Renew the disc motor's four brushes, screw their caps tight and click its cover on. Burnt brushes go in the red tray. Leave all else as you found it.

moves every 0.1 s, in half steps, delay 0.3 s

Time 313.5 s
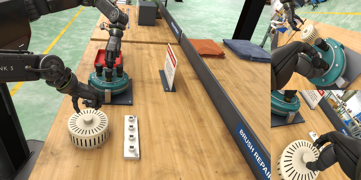C534 R466614379500600500591500542046t512510604i520568605m506569605r491533556l482532550e389549322 L476611461500600502506498600032t512482604i521438605m506437606r491464547l482465542e435553541

L496496498498376499500r500501503
L503496499497366497500r501503504l500502505
L503496497498358495500r500501505l500500503
L502496496500354496500i499500500l500500503e556456398
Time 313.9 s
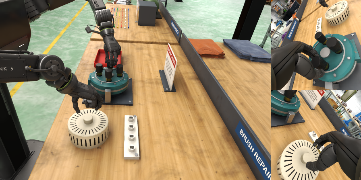C534 R466614379500600500591500542046t512510604i520568605m506569605r491533556l482532550e390549322 L476611461499600502439498580035t512484604i520437605m506436606r491464547l482465543e430545544

L499496497500354496500r500499503e549418362
L498496499502354496500r500500502e533390332
L499496502503354497500l501500501e513386314
L498496504504352500500t501499500i500501500m500502500r500500501l501501502e493398309
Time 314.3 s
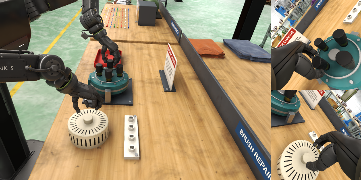C534 R466614379500600500591500542046t512510604i520568605m506569605r491533556l482532550e390549322 L476611461498600500401498514035t512484604i520437605m505437606r491466553l481466547e437544535

L500494504504352500500t501495500i500505500m500506500r500500501e485426318
L499492502503354499500e487464349
L501494498501386498500t500499500i500505500m500506500e494490396
L499496497501432498500t501501500i500505500m500506500
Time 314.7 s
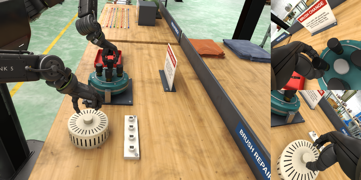C534 R466614379500600500591500542046t512510604i520568605m506569605r491533556l482532550e390549322 L476611461499600499423499437034t512484604i520437605m505437606r492466555l482467549e440526508

L500498500500502500500i500505500m500506500
L497498503500568500500t501498500i500502500m500502499
L497498501500616500500t501485497i499506498m499507497r500500499l500500499
L496500500500638500500t502473492i499511496m499511494r500500497l500500498e483482586
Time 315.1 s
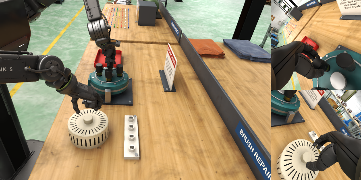C534 R466614378500600500591500542046t512510604i520568605m506569605r491533556l482532550e390549322 L476610461500600500477500403027t512482605i520442606m505443606r492466556l482467550e439522489

L496500500499644502500t502468488i498514495m499514493l501500498e497514631
L496500500499646502500m500514493l501500498e508558672
L496500500500646500500i498517494m500516493r500500498l501499498e506600698
L496498500498646499500t500471489r500500498e493632699
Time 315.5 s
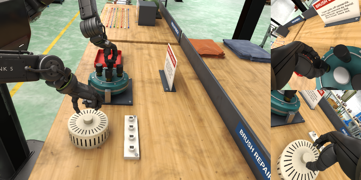C534 R466614379500600500591500542046t512510604i520568605m506569605r491533556l482532550e389549322 L477610461500600500444500417024t514482605i520445605m505445606r492466555l482467549e436518496

L495498502498646499500r500500498l500500498e475642678
L496500505498644499500e463622641
L498498506499630497500r500500498l500500498
L498498506497612497500
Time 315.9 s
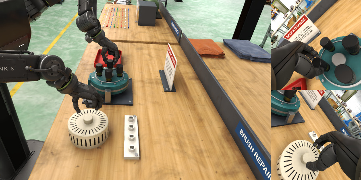C534 R466614379500600500591500542046t512510604i520568605m506569605r491533556l482532550e389549322 L476611460499600500400499497022t513479604i521444605m504444605r492466552l483466546e436530525

L498498504496594498500
L498500504497586501500t501472489i496517494r500499498l500499499
L497500503497584501500
L497500503497584501500
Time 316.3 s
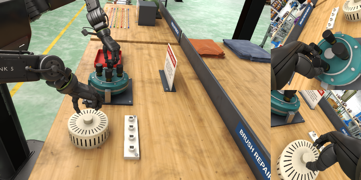C534 R466614379500600500591500542046t512510604i520568605m506569605r491533556l482532550e389549322 L476610460500600501426499567022t513479604i521444605m504444606r492466550l482467544e431546543

L497498503497572501500t495472489i498519493r500499499l500499499
L495498502497554501500
L494498504499540502500t491473489
L497498503500486500500
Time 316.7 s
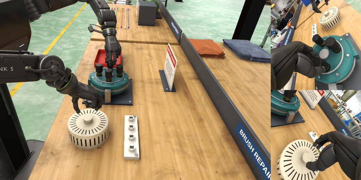C534 R466614379500600500591500542046t512510604i520568605m506569605r491533556l482532550e389549322 L477610461501600501466500594021t519478604i519443606m503446605r492466548l482466543e431550545

Lt489473489r499499499
L495498502
hold
Lt492473488
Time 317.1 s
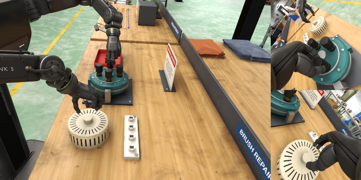C534 R466614379500600500591500542046t512510604i520568605m506569605r491533556l482532550e389549322 L477610461501600500487500599021t519478604i520443606m503446605r492465547l482465543e433554544

R498508499 L497498501t495486496i499510498m501508497
R499526497 L497494501501504503500t501500500i500500501m499500500
R499540497e508530497 L497488501501510503500t502500500i500499500m500499500
R499546497e512536498 L497480501499514502500t501501500i500499500m500498500
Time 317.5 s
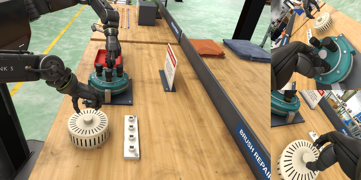C534 R466614379500600500591500542046t512510604i520568605m506569605r491533556l482532550e389549322 L477610461501600500477500597022t515478604i520443606m503446606r491464547l482465543e432553545

R498540499e508532497 L497466501499510502500t500501500i500499499m500498500
R498530499 L497448501499496502500t500502499i500498499m500498499
R497520501t500506500i500495500m500496500 L500422511500478500500t499507500i499493499m501491499r500501503l500501503e482464508
L504394526500458500500t498507500e466452518
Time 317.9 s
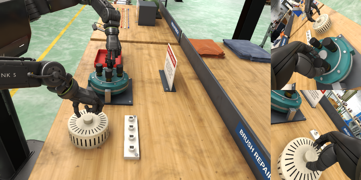C534 R466619378499600500591501542046t512510604i520568605m506569605r491533556l482532550e390553322 L477609461501600500481500598026t516480604i520441606m503443606r491464547l482465543e432553544

R497504501i500495500m500496500 L513384557500442500500t498505500i500496500m502494500r500501506l501502505
Rt500504500i500495500m500496500 L522394594500432500500t498501500r500501503l500501503
Rt500504500i500495500m500496500 L529424627500430500500l500500502
Ri500495500m500496500 L536456647500434500500r500500502l500500501
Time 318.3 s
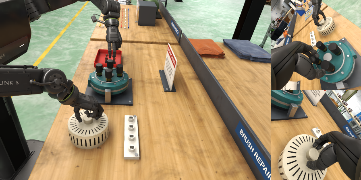C534 R466624378500600500591500542038t512514604i520565605m506566605r491533556l482532550e391556322 L477598462500600500472500596038t515486604i520435605m503436605r491465549l482466545e430548546

Rt500504500i500495500m500496500 L538484653500440500500t499500500l501500501e437530552
Rt500499500i499499500m500496501 L536500643502446501500l501500501
Rm500496501 L528514614502454501500r500500502l500500501
Rt500502500i499498500m499500500 L519530575502464501500l500500501
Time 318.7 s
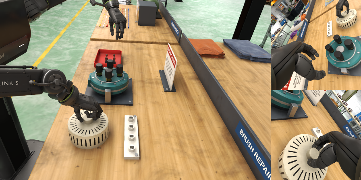C534 R466624378500600500591500542030t512518604i520559605m506561605r491533556l482532550e391556322 L482583480500600499438501579041t513487604i520434605m505434605r491466552l481467548e418547554

Rt501513497i499493498m499497498r500501499 L509532541502476501500
Rt502521494i499489497m500493496r500500497l501501498 L502524516
Rt502520494m500492497
Rt502519495r500500498
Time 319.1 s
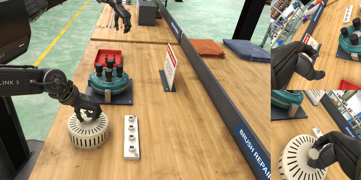C534 R466624379500600500591500542029t512517605i520558606m506558606r491533556l482532550e391556322 L486584499500600499421500561041t513487604i520434605m505434605r491466555l482467549e411552561

Ri499489497r500500498l500500498 L497500501
Rt502519495m500491497r500500498
R496494498t502520494r500500498l500500498
R496478498t502521494i498489497r500500498l500501498
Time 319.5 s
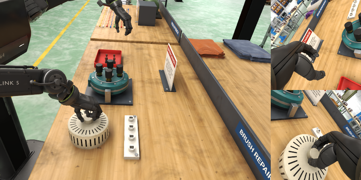C534 R466624378500600500591500542025t512520604i520557605m505558605r492534552l482533547e391556322 L487588502500600500416500554041t513487604i520434605m505434605r491466555l482467549e410554561

R497456501r500500498
R498420504i498488497m499490497r500501498l500501498
R501388509t502522493r500501498
R502366522t503525492i498486496m499489496e495446511
R506358544t503526491m500488495r500501499l500501499e510436524
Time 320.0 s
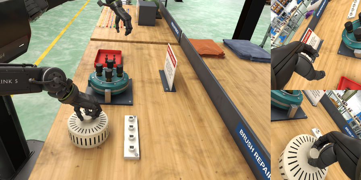C534 R466621378499600500591500542025t512520604i520557605m506558605r492534550l482534545e390555321 L488588502500600500416500554041t513487604i520434605m505434605r491466555l482467549e410554561

R510370576r500501499e533430540
R513392603i498486495e554430557
R518422629r500501499e573436574
R520450645e583444587
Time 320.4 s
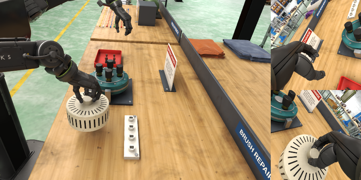C534 R467602381500600500591500542024t512520604i520556606m505558605r492535548l482535543e389547323 L487588502500600500416500554041t513487604i520434605m505434605r491466555l482467549e410554561

R521476652e588454600
R521490656e589464609
R521498656e585472618
R521500656e578480624 L496498498
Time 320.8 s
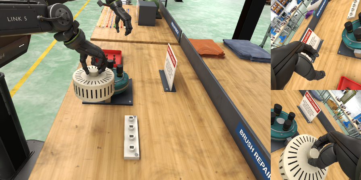C534 R470587400499600500591501542024t512520604i520556605m505558605r492536547l481535543e399536334 L487588502500600500416500554041t513487604i520434605m505434605r491466555l482467549e410554561

R520500649e568488624
R518500640e556496619
R514500612e542500598
R510500580e528504572
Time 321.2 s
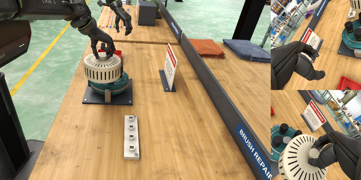C534 R473586423499600499591501542024t512520604i520556605m505558605r492536547l481535543e413530353 L488588503500600500416500554041t513487604i520434605m505434605r491466555l482467549e410554561

R504500543e515504541
hold
hold
R498498499
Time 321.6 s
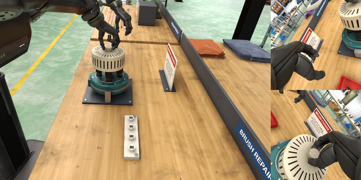C534 R476586447499600499591501542024t512520604i520556605m505558605r492536547l481535543e421529370 L488588503500600500416500554041t513487604i520434605m505434605r491466555l482467549e410554561

hold
hold
R498512499
R498530499502500501500
